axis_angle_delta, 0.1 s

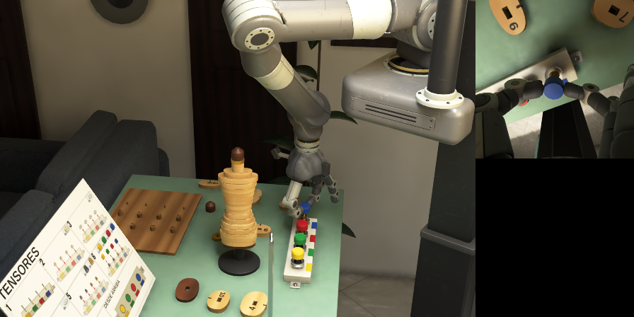R 296 66 70, 0 0 -100, 0 -100 0, 25, tips 0 -27 158, 30 110 169, 0 22 160, -30 100 174. Base. Camera -520 1336 981, 56 -69 -45, -78 -63 -1

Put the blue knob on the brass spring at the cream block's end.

position: 0.1 0.0 -0.3; rotation: -0.18 0.14 0.97 0.1; gripper: 1.0; thumb: 0.0 0.2 -0.1; index: 0.0 0.5 -0.4; middle: 0.0 -0.5 -0.2; ring: 0.0 0.7 -0.4
base: 0.0 0.0 0.0
